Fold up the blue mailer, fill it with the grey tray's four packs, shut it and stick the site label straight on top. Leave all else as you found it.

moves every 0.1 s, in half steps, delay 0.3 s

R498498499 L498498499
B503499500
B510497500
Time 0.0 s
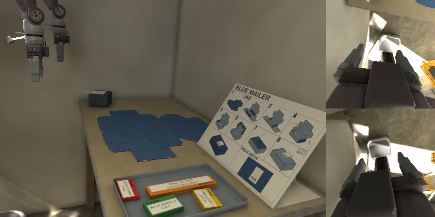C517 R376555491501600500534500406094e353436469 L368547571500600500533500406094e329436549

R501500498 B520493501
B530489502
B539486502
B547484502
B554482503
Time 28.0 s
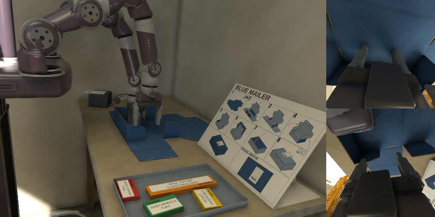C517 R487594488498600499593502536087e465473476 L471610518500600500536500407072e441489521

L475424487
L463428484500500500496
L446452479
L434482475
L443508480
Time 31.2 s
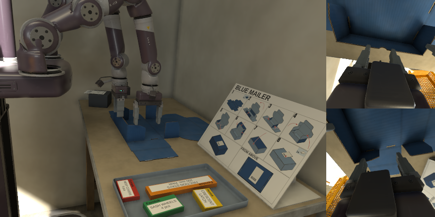C517 R487592488500600500593500537086e464471475 L454593511500600500537500407058e430471516

R581518492 L498518499
R582540511
R578554524
R570558529
R559550526
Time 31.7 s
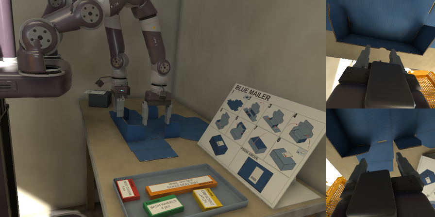C517 R502595487499600500593501537086e470479472 L454593511500600500537500407058e429471516

R544538520
R528524512
R512512506
hold
hold
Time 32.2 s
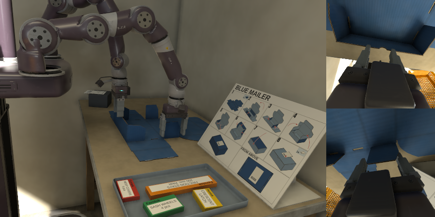C517 R516607492499600499593501537086e476497474 L454593511500600500537500407058e429471516

hold
R491498527 L494518499
R481496546 L490518497
R478484534500498500500 L490518497
R482472509
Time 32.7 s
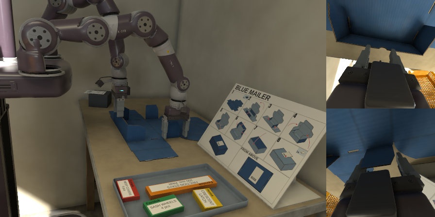C517 R517607493500600500593500537086e476498476 L454593511500600500537500407058e429471516

R483464494
R480464492
R473464491
R464468486
R455472482
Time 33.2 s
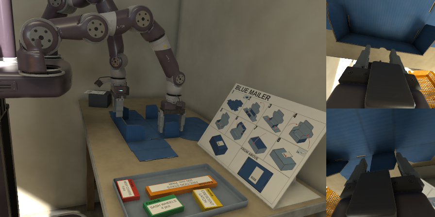C517 R512601498501600500592499538087e472489478 L453593511500600500537500407058e429470516

R444478478
R437484474495502511500
R435490473494502517500
R437498474493500519500
R440508476493500519500
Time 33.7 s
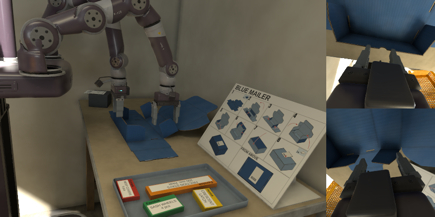C517 R502592495502600501593498538087e467477476 L453593511500600500537500407058e429470516

R449516481
R461522484
R478522491500500500500
R491520495501500494500 L500516500
R500520500501500494500 L500512500
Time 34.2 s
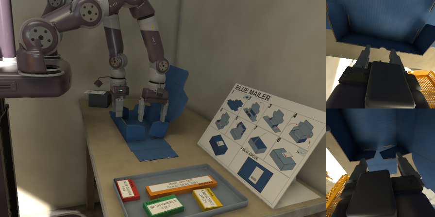C517 R489591489493600497593507537086e465473476 L453593511500600500537500407058e429471515

R502520501501502498500 L500504500
R502520501 L502488501
R502518501 L502470510500500500487
L498470544
L493484584500500500484
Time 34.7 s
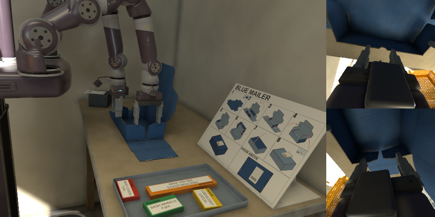C517 R487593489501600500593499536085e464472476 L452593510500600500537500407057e429470516

L491492610
L490492621502500501485
L489492622502500501500
L487494622502500501493
L489500622
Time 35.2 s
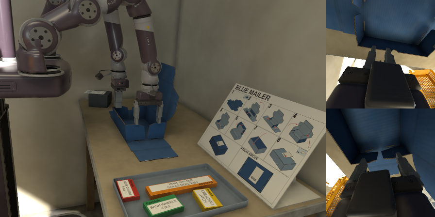C517 R487593489501600500593499536085e464472476 L450587529501600499537499407015e426464531

L493506624502500501495
L497516624
L499528621
L501540617
L501548608
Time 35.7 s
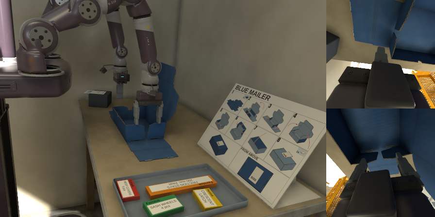C517 R487593489501600500593499536085e464472476 L447587561500600499537499407000e423466554

L503562582
L501574555
R501520498500498504500 L502572528
L502560510
L502540501
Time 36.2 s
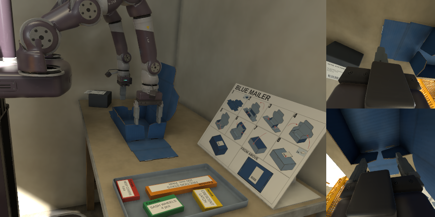C517 R487593489501600500593499536085e464472476 L446603589500600499537499407000e424482571

L503520499
L501510498
L503508499
L503506499
hold
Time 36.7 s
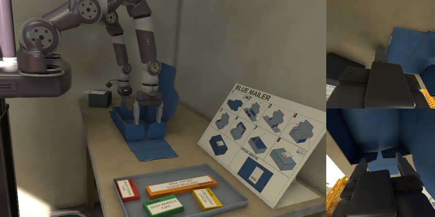C517 R487593489501600500593499536085e464472476 L446612591500600499537500407000e426490574

hold
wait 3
L504500497
hold
L504500497
hold
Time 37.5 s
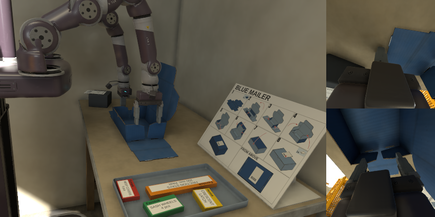C517 R487593489501600500593499536085e464472476 L446613590500600500537500407000e427491574

hold
R497520496497500505495 L500500491
R496520495496500507489 L500500482
R494520495 L502500483
R494516495499500506500 L503500486
L503500490
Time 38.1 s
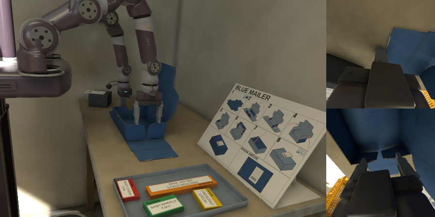C517 R487593489500600499593500536073e464472476 L447613588500600500537500407000e427491573

L503496490
L503486490
L504472488
L506456483
L507448477
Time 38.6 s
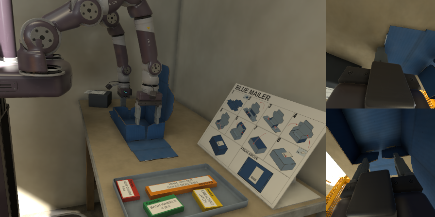C517 R487593489499600499593502536073e464472476 L447611587500600500537500407000e427489571

L512446468
L515450458
L517466450
L520484443
L520502438
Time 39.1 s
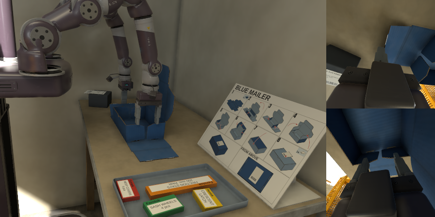C517 R487593489498600499593502536073e465472476 L449599582500600501537501407000e426478565

L520508443
L517494455
L513474462
L514462460
L518464451
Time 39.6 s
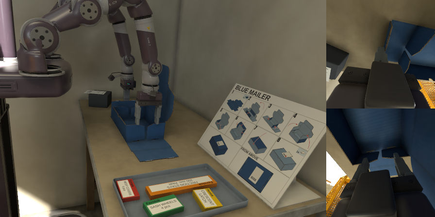C517 R487593489498600499593502536073e464472476 L455597569500600500537500407000e429476556

L522472439
L527480430
L528492424
L527502426498500499540
L517506453498500499540
